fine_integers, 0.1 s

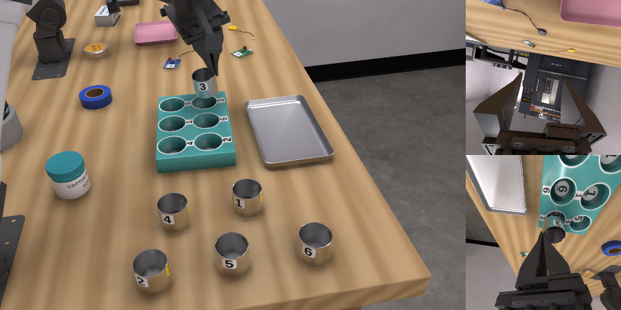R 389 -14 91, 12 19 -97, -95 -25 -16, 2. L 352 300 109, 83 -20 -51, 22 98 -2, 75. Camera 330 -669 439, 10 77 -63, 99 -16 -4
38874,-1438,9136,-23232,17647,334,187,35188,29957,10887,2183,21037,-1562,7500

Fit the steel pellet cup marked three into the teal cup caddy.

38723,-1275,8649,-23097,17499,372,0,35187,29958,10885,2183,21037,-1561,7500
